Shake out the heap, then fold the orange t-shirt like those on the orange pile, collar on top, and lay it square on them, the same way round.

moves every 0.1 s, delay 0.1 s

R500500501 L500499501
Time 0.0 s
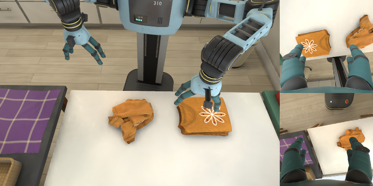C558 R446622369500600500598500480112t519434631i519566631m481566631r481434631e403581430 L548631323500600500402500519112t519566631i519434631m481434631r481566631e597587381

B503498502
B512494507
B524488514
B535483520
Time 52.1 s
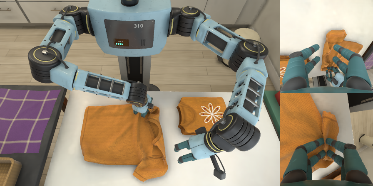C558 R504681344513595528541469586000t519490628i519506627m481508628r481492628e425604343 L537651284466594500409467476034t518525631i519475631m481475631r481525631e589608353

Ri500478486r500525485
Rt500516492
Rt500516492i500477486m500474484
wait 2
R501497502499501500500
R502494503498502501500t500517492
R505489504496503503500
R507485505495505504500
R508483506493506504500i500476485r500526485
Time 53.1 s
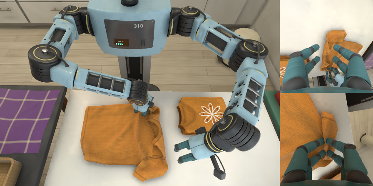C558 R505678345512596525543472586000t519490628i519506627m481508628r481492628e427601344 L537651284466594500409467476034t518525631i519475631m481475631r481525631e589608353

R508483507493506504500r500526484
R506485506494505504500
R505488504496503503500t500517491
R503493503
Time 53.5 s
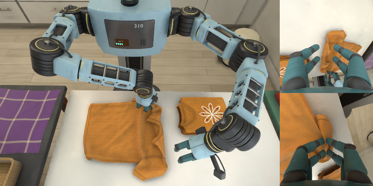C558 R507673346508598517550481584000t518490629i519506628m481508628r481492628e431595345 L537651284466594500409467476034t518525631i519475631m481475631r481525631e589608353

hold
hold
R499499501
hold
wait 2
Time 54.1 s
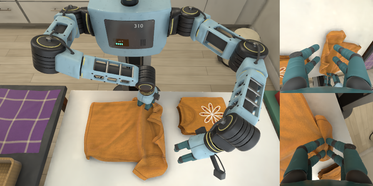C558 R508672347508598516551482584000t518490629i519506627m481508628r481492628e431595345 L537651284466594500409467476034t518525631i519475631m481475631r481525631e589608353

hold
R499500501502500499500
R498500500504500498500
R497500500507500495500
R496500499509499493500
R496501499512499492500
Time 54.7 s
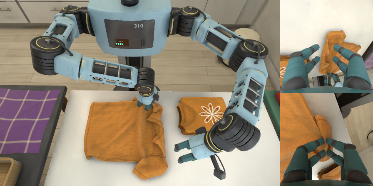C558 R508672347511597521550476583000t518490629i519506628m481508628r481492628e428598344 L537651284466594500409467476034t518525631i519475631m481475631r481525631e589608353

R496502499513499492500
R496502499513499492500
R497501499512499492500m500473483
R497501500510499493500
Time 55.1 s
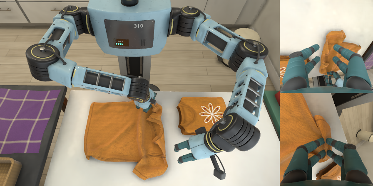C558 R507672346519592535546460579000t518490629i519506628m481508628r481492628e423605343 L537651284466594500409467476034t518525631i519475631m481475631r481525631e589608353

R497500500508499494500t500515493i500479487m500476486r500523487
Rt500510496i500486493m500483492r500516492
Rt500506498i500490496m500488495r500511495
Rt500504499i500494498m500492497r500507497
